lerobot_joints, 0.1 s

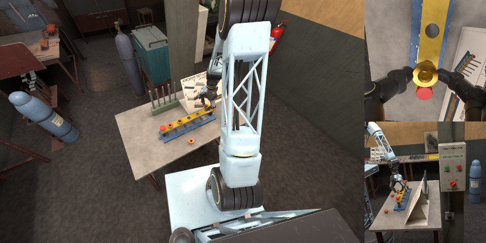R joints 6 34 -8 114 9 33 -41, 638 -125 174, -1 1 -100, 94 35 -1, 34, tips 0 -30 175, 30 107 171, 0 28 178, -30 97 176. Torso joints 608. Camera 11 188 929, 57 -12 -82, -20 -98 0
{"j1.pos": 6.0, "j2.pos": 34.1, "j3.pos": -8.0, "j4.pos": 114.1, "j5.pos": 9.4, "j6.pos": 33.2, "j7.pos": -40.9, "grip.pos": 22, "thumb_x.pos": 0.0, "thumb_y.pos": -30.0, "thumb_z.pos": 175.0, "index_x.pos": 30.3, "index_y.pos": 106.9, "index_z.pos": 171.1, "middle_x.pos": 0.0, "middle_y.pos": 27.5, "middle_z.pos": 177.6, "ring_x.pos": -30.3, "ring_y.pos": 96.9, "ring_z.pos": 175.8, "t1.pos": 608.0}

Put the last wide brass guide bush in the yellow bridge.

{"j1.pos": 6.3, "j2.pos": 36.7, "j3.pos": -8.6, "j4.pos": 112.7, "j5.pos": 10.2, "j6.pos": 31.6, "j7.pos": -39.2, "grip.pos": 13, "thumb_x.pos": 0.0, "thumb_y.pos": -3.6, "thumb_z.pos": 165.2, "index_x.pos": 30.3, "index_y.pos": 108.2, "index_z.pos": 170.8, "middle_x.pos": 0.0, "middle_y.pos": -13.6, "middle_z.pos": 158.6, "ring_x.pos": -30.3, "ring_y.pos": 96.8, "ring_z.pos": 175.9, "t1.pos": 608.1}
